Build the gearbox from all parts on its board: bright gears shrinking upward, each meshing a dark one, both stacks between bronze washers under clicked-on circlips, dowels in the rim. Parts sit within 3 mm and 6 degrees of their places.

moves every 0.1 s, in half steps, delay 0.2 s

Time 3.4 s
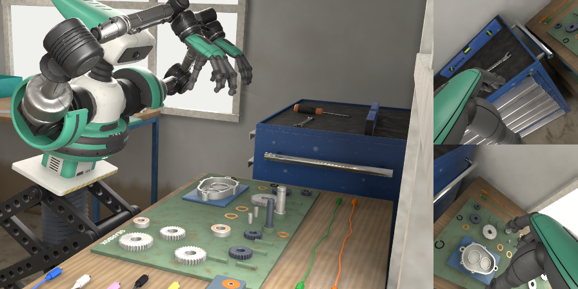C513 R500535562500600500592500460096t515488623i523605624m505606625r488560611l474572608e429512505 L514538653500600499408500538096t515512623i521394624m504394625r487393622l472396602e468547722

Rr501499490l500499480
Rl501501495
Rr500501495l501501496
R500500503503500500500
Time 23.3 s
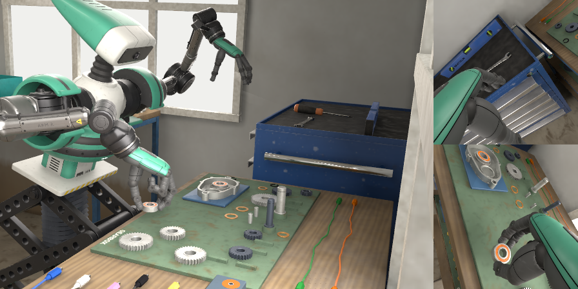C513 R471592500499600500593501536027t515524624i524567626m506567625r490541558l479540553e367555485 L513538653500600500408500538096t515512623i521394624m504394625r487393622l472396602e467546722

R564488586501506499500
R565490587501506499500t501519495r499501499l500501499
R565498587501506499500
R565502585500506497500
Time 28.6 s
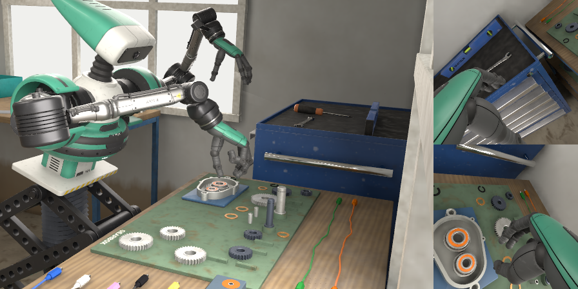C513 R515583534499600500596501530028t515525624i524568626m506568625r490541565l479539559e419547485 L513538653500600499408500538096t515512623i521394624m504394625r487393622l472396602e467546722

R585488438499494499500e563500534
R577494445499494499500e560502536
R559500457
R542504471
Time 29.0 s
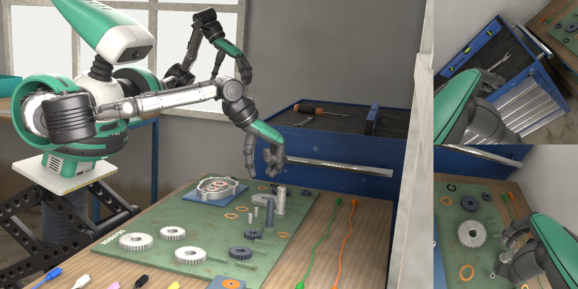C513 R533578520499600500594501535029t515525624i524569625m506569625r490540566l479539559e432546491 L513538653500600500408500538096t515512623i521394624m504394625r487393622l472396602e468546722

R520506483499500499500
hold
R500500500
hold
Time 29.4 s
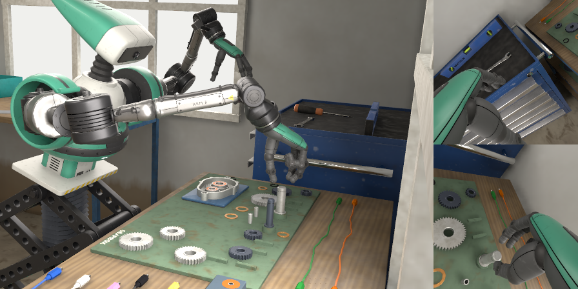C513 R543579514499600500593500537029t515525624i524569625m506569625r490540566l479539559e440547497 L514538653500600500408500538096t515512623i521394624m504394625r487393622l472396602e468546722

R499500501
R497512500
R496524499
R497528497
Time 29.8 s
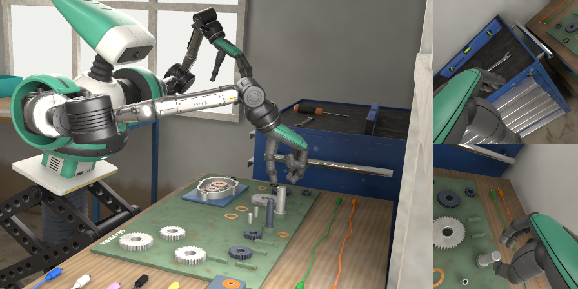C513 R543579514500600500593500537029t515525624i524569625m506569625r490540566l479539559e439547496 L514538653500600499408500538096t515512623i521394624m504394625r487393622l472396602e468546722

R499526499
R500522500
R500518500t500503500i500497500m500497500
R500512500t500505500i500495500m500495500
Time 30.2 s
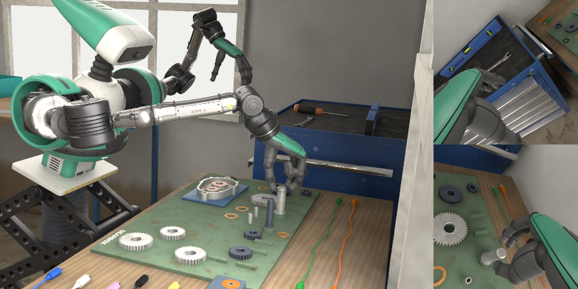C513 R542584513500600500593500537029t515525624i524569625m506569625r490540566l479539559e439549495 L514538653500600499408500538096t515512623i521394624m504394625r487393622l472396602e468547722

R499508501t500505500i500495500
R499504501t500505500i500495500m500495500
Rt500504500i500495500m500495500
R500500500t500504500i500494500m500495500
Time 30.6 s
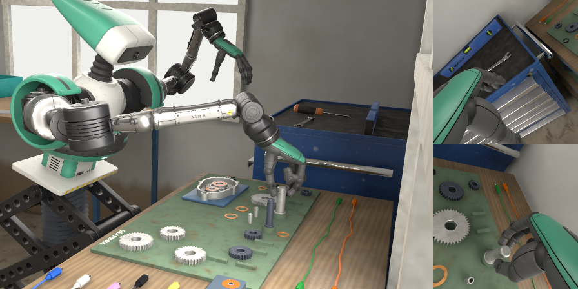C513 R542587513500600500593500537021t515529624i524564626m506565625r490540566l479539559e438550495 L514538653500600499408500538096t515512623i521394624m504394625r487393622l472396602e468547722

Rt500502500i500494500m500495500
Rt500503499i499498499m500499499
Rt501508497i499498498m500498498r500500498l500500498
Rt501513496i499496498m500496498r500500497
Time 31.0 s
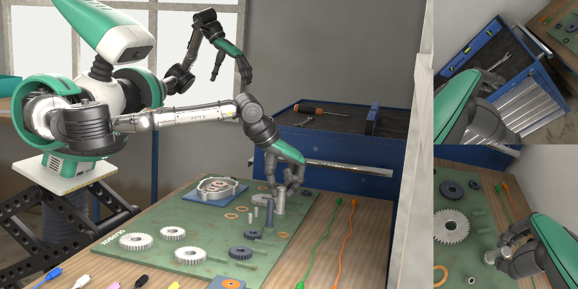C513 R542587513500600500593500537013t515531625i524559626m506560626r490540566l479539559e438551495 L514538653500600499408500538096t515512623i521394624m504394625r487393622l472396602e468546722

Rm500496498r500500497l501500497
R500496500i499494498m500495498r500500497
R500486500t501510497r500500497l501501498
R499476501r500500497l501501498
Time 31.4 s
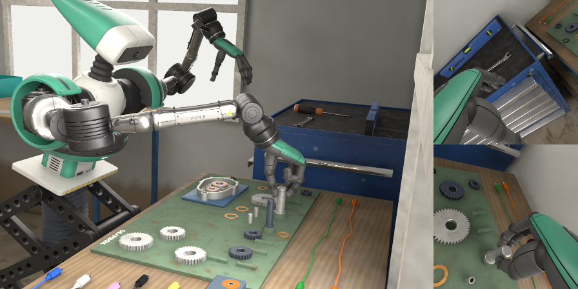C513 R542587513500600500593500537012t516533624i524560625m506560625r490540563l479539557e438551495 L514538653500600499408500538096t515512623i521394624m504394625r487393622l472396602e468547722

R496466504
R491462511r500501497l500500498
R477462525e483478491
R461464543r500501497l500500498e469478482
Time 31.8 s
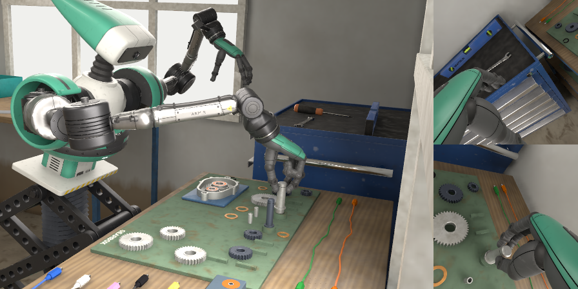C513 R542583514500600500593500537012t515533624i524560625m506560625r490540560l479540555e438549495 L514538653500600499408500538096t515512623i521394624m504394625r487393622l472396602e468546722

R445470561e462482478
R435476574e462486478
R429484579r499501499l500501499e461486479
R428492581
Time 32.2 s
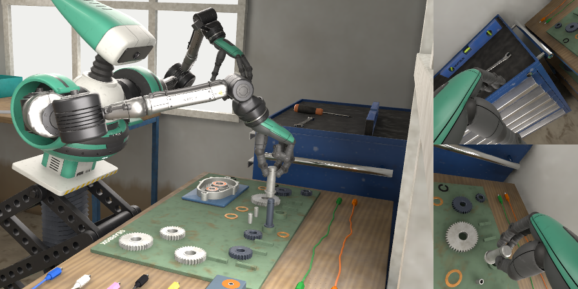C513 R535577522500600500593500537012t515533624i524560625m506560625r490541557l479540552e433545492 L514538653500600499408500538096t515512623i521394624m504394625r487393622l472396602e468547722

R431494581
R431502581
R436508572
R444514563e487494496
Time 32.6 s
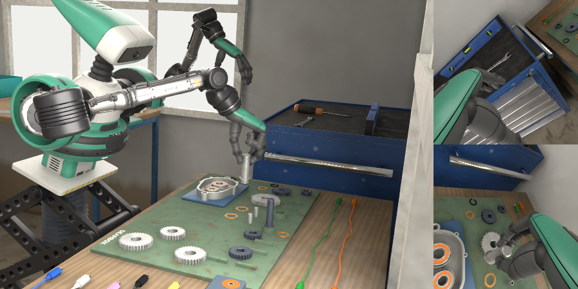C513 R521575538500600500593500537012t515533624i524560625m506560625r490542556l478541551e426543489 L514538653500600499408500538096t515512623i521394624m504394625r487393622l472396602e468546722

R458514546e492494497
R473512532e496496499
R486508517
hold
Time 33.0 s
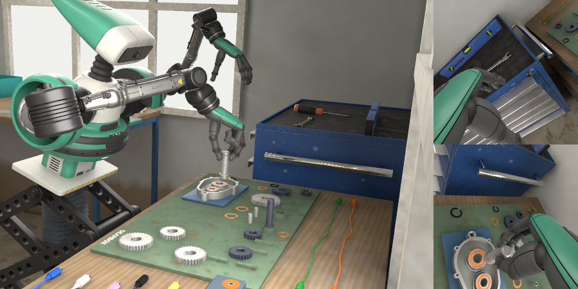C513 R510577551501600500593500537012t515533624i524560625m506560625r490542556l478541551e423542488 L514538653500600499408500538096t515512623i521394624m504394625r487393622l472396602e467546722

hold
hold
R500500500
R499504501
R499506501
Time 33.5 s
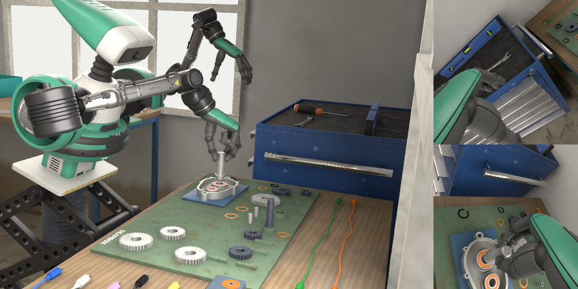C513 R508578553500600500593500537012t515533624i524560625m506560625r490542556l478541551e423542487 L514538653500600499408500538096t515512623i521394624m504394625r487393622l472396602e467546722

R497504500
R497506500
R499508501
R500510500
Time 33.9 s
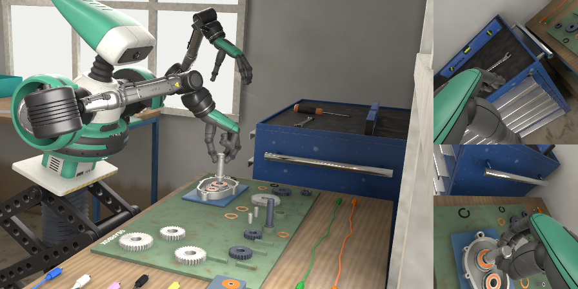C513 R508580553500600500593500537012t515533624i524560625m506560625r490542556l478541551e423543487 L514538653500600499408500538096t515512623i521394624m504394625r487393622l472396602e467546722

R500508500
R500508500
R500508500
R500510500
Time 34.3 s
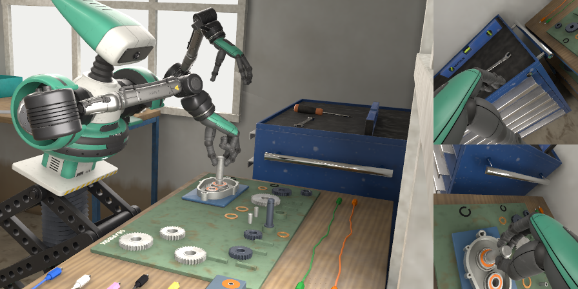C513 R508582553500600500593500537012t515533624i524560625m506560625r490542556l478541551e423544487 L514538653500600499408500538096t515512623i521394624m504394625r487393622l472396602e467546722

R497508500
R497504500
hold
hold
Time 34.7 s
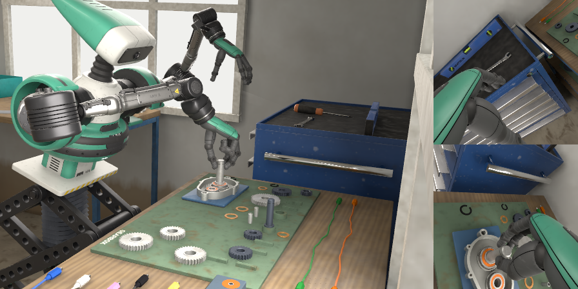C513 R508584553500600500593500537012t515533624i524560625m506560625r490542556l478541551e423545487 L514538653500600499408500538096t515512623i521394624m504394625r487393622l472396602e467546722

Rt500508498i499496499m500496499
Rt500503500i500499500m500499500
Rt500499500i500501500m500501500
R500498500t500499500i500501500
Rt500498500i500502500m500502500
R500496500t500498500i500502500m500502500
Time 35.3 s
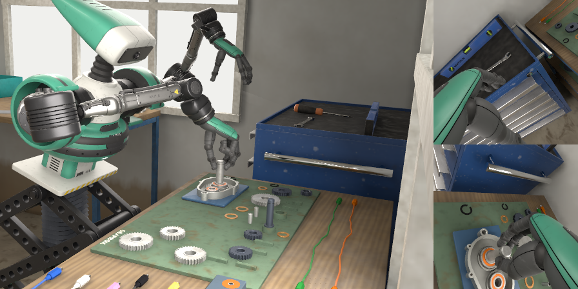C513 R508584553500600500593500537014t515532625i524561626m506561626r490542556l478541551e423545487 L514538653500600499408500538096t515512623i521394624m504394625r487393622l472396602e467546722

R499482501t500495500i500506500m500505500r500499501l500499501
R500466500t500499500i500502500m500502500r500497503l500499504
R501456496t500499500i500502500m500502500r500499506l500499503
R504456487r500500505l501499506
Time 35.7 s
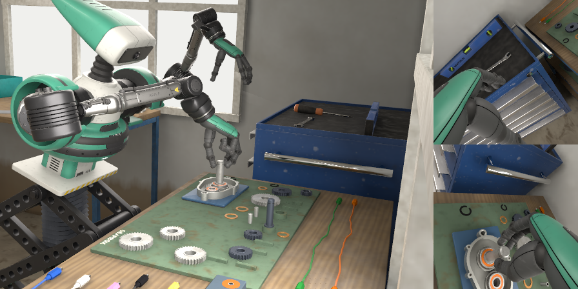C513 R508582553500600500593500537022t515528624i524566626m506565625r490541557l478541552e423544487 L514538653500600500408500538096t515512623i521394624m504394625r487393622l472396602e467546722

R512464469t500499500r500500503l501499504
R524474447r500500502l501499504e489492497
R534488423r500500502
R541498407r500500502
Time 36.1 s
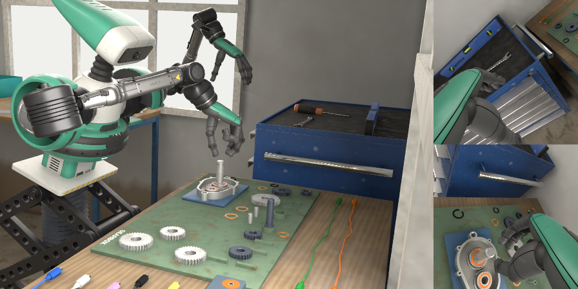C513 R510574549500600500593500537023t515528624i524566626m506566625r490540563l479539558e423542487 L514538653500600499408500538096t515512623i521394624m504394625r487393622l472396602e467546722

R543506400r500500502
R544510399
R544514399
R544516399
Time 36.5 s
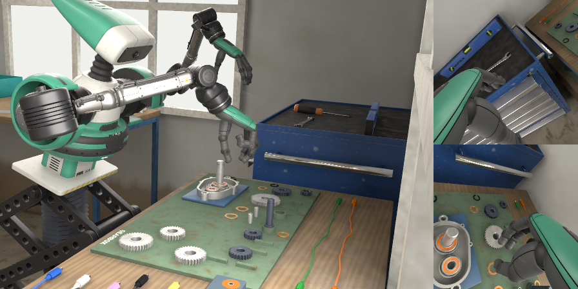C513 R518573530500600500593500537023t515528624i524566626m506566625r490540565l479539560e421544486 L514538653500600499408500538096t515512623i521394624m504394625r487393622l472396602e468547722

R544514399
R544514402e524504510
R541514410
R535510419
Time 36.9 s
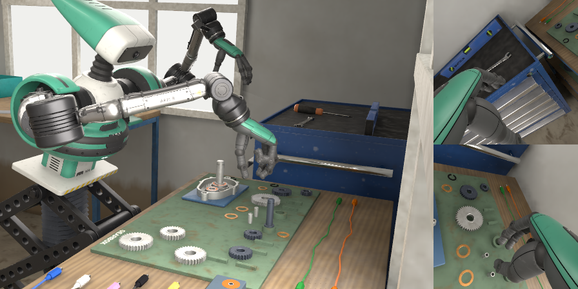C513 R527577509499600501593500537023t515528624i524566626m506566625r490540566l479539560e424547487 L514538653500600499408500538096t515512623i521394624m504394625r487393622l472396602e468547722

R527504438
R518502458
R509500480
hold
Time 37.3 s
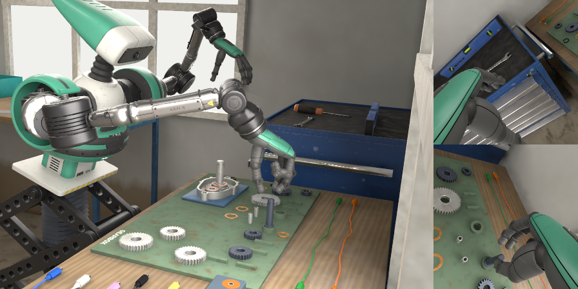C513 R533579494499600501593500537023t515528624i524566626m506566625r490540566l479539560e430548490 L514538653500600500408500538096t515512623i521394624m504394625r487393622l472396602e467546722

R500498500
hold
R500500500
R497512500
R496524499
R496528499
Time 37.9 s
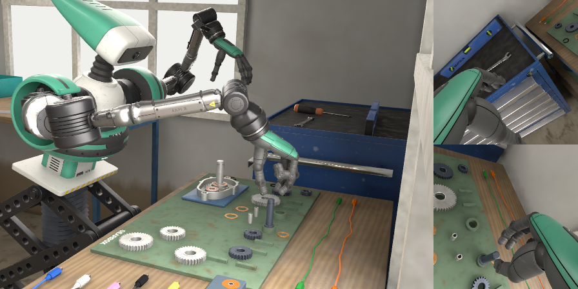C513 R534579493500600500593500537023t515528624i524566626m506566625r490540566l479539560e432548491 L514538653500600499408500538096t515512623i521394624m504394625r487393622l472396602e467546722

R499524499
R500520500
R501518501t500503500i499496500m500497500
R499514501t500505500i499494500m500495500
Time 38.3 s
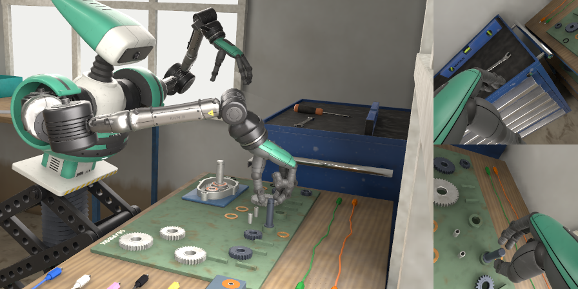C513 R534584492500600500593500537023t515528624i524566626m506566625r490540566l479539560e431550490 L514538653500600499408500538096t515512623i521394624m504394625r487393622l472396602e467546722

R500508500t500505500i500494500m500495500
Rt500505500i500494500m500494500
R500500500t500504500i500494500m500494500
Rt500504500i500493500m500494500
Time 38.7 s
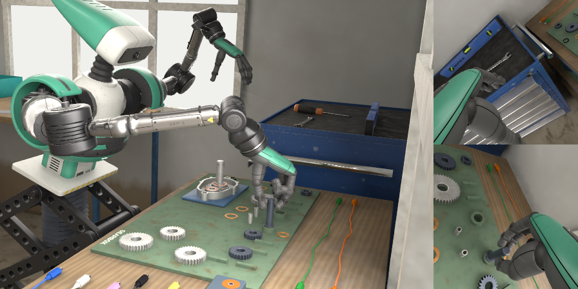C513 R534587492500600500593500537014t515532624i524561626m506562626r490540566l479539560e430552490 L514538653500600499408500538096t515512623i521394624m504394625r487393622l472396602e467546722

Rt500501499i500497499m500499499
Rt500506498i499497498m500498498l500501499
Rt501511497i499496498m499497498r500500498l500500498
Rt502513496i498494498m499495498r500500497l501500497
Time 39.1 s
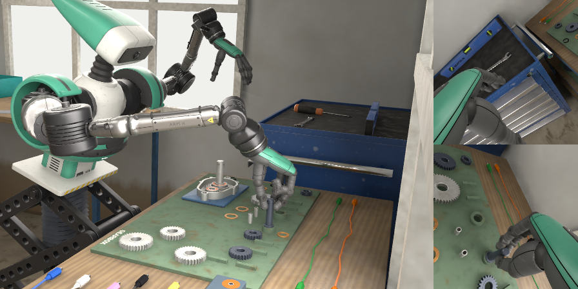C513 R534587493500600500593500537008t515533625i524556626m507557626r490540566l479539560e430552490 L514538653500600499408500538096t515512623i521394624m504394625r487393622l472396602e467546722

Rr500500497l501501497
R499496501i498492497m500495498r500500497l501501497
R499486501r500500497
R499474501r500500497l500500498
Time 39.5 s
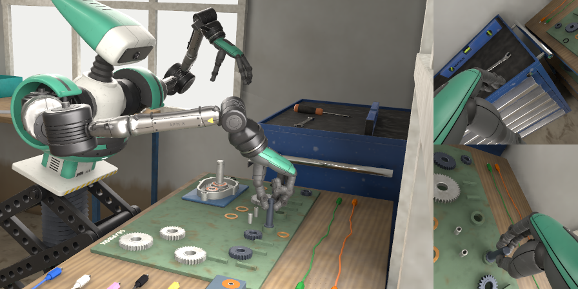C513 R534587492500600500593500537006t515536624i524557626m506557625r490540563l479539557e430552490 L514538653500600499408500538096t515512623i521394624m504394625r487393622l472396602e467546722

R497464506
R491460514r500501497l500500498e493480498
R477462536e476480490
R462466559r500501498l500501498e465484484
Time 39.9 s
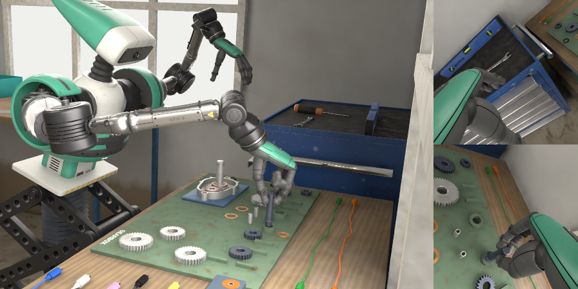C513 R533583493500600500593500537006t515535624i524557626m506556625r490540560l479540554e430550490 L514538653500600500408500538096t515512623i521394624m504394625r487393622l472396602e467546722

R449474580e456488481
R442478589e454492481
R439488595r500501499l500501499e456492484
R440490597
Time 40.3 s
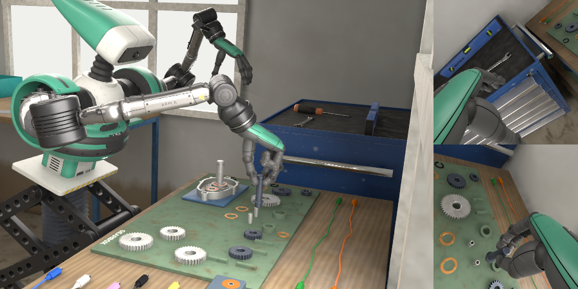C513 R527576504500600500593500537006t515535624i524557626m506556625r490541557l478541552e424547487 L514538653500600499408500538096t515512623i521394624m504394625r487393622l472396602e468546722

R439496598
R437504596r499501499
R443510588
R450514578
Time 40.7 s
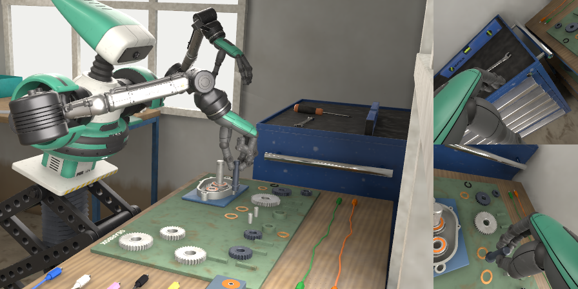C513 R515575523500600500593500537006t515535624i524557626m506556625r490542556l478542551e416546484 L514538653500600499408500538096t515512623i521394624m504394625r487393622l472396602e468546722

R464514560e493494498
R475512541
R487508518
hold
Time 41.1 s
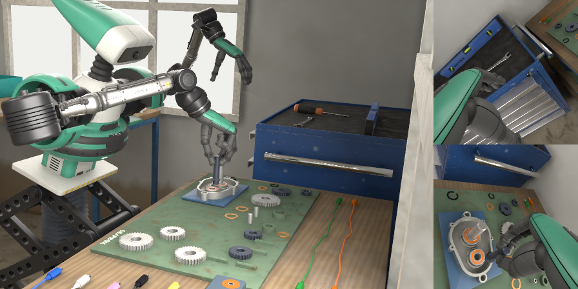C513 R505577539500600500593500537006t515535624i524557626m506556625r490543556l478542551e413545484 L514538653500600500408500538096t515512623i521394624m504394625r487393622l472396602e468546722

R500500500
hold
hold
hold
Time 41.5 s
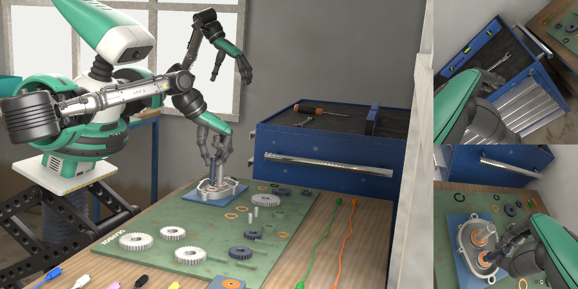C513 R503579542500600500593500537006t515535624i524557626m506556625r490543556l478542551e413545484 L514538653500600500408500538096t515512623i521394624m504394625r487393622l472396602e467546722

R499500501
R497502500
R497504500
R497506500
R499508501
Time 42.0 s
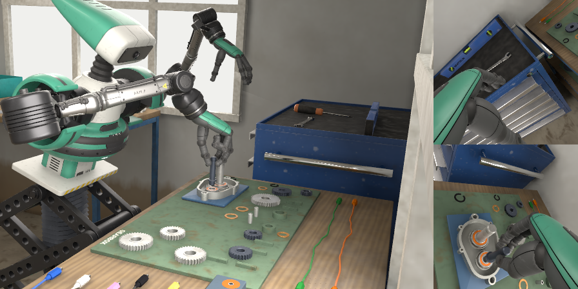C513 R503579542500600500593500537006t515535624i524557626m506556625r490543556l478542551e413545484 L514538653500600499408500538096t515512623i521394624m504394625r487393622l472396602e467546722

R500508500
R500508500
R500510500
R499510501t501511497i498492497m500497499
